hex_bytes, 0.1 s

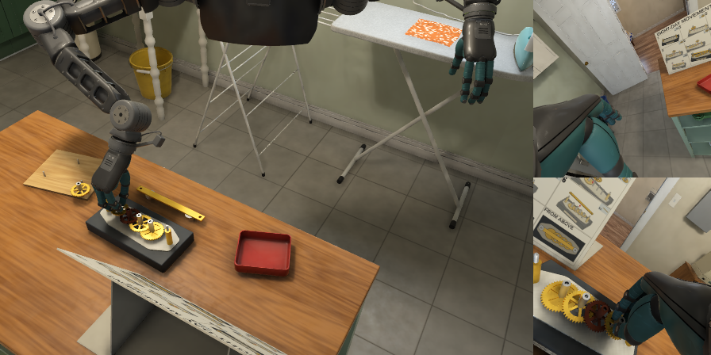R -336 825 780, 0 100 0, -52 0 -86, 3, tips 15 38 124, 24 55 125, 6 56 125, -10 40 63. L 452 528 895, 0 100 0, 3 0 100, 96, tips 15 12 123, 21 -106 124, 4 -106 125, -13 -107 122. Base. Camera 906, 2 68 73, 100 -3 0

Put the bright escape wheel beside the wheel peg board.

8008007C1800800800FFF800800800800800800800800800800800800800800800800800800000800800800800800800800800800800800800800800800
